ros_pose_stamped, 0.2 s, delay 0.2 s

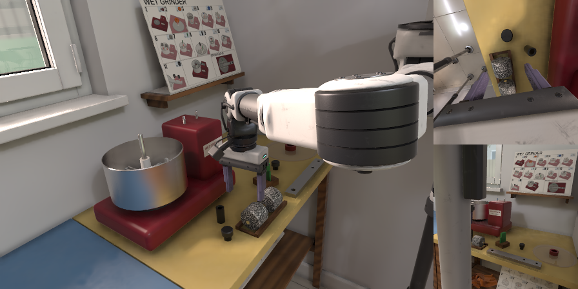R 600 32 110, 1 1 -100, 96 -29 0, 78. Base. Camera 447 638 498, 31 -87 -38, -95 -30 -8
pose: {position: {x: 0.5998, y: 0.0321, z: 0.1099}, orientation: {x: -0.804, y: -0.595, z: -0.005, w: 0.002}}
gripper: {position: 0.0778}
base: {forward: 0.0000, left: 0.0000, turn_left: 0.000}

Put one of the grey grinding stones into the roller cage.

pose: {position: {x: 0.5851, y: 0.0336, z: 0.0984}, orientation: {x: -0.815, y: -0.579, z: 0.001, w: -0.001}}
base: {forward: 0.0001, left: 0.0000, turn_left: 0.000}
